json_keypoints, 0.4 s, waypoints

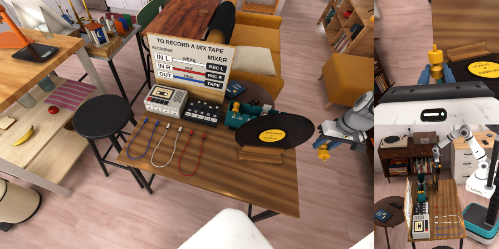R 551 164 212, 0 0 -100, -65 76 0, 30. Base. Head 55 55. Camera -34 209 779, 34 47 -81, 81 -58 0
{"arm": {"points": [551.0, 164.3, 331.6, 567.2, 145.2, 211.5, 534.4, 183.6, 211.6]}, "base": [0.0, 0.0, 0.000], "head": [0.952, 0.953]}

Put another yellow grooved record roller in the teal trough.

{"arm": {"points": [649.2, 210.6, 325.5, 655.3, 202.5, 205.5, 642.5, 218.3, 205.5]}, "base": [0.2, 0.0, 0.000]}
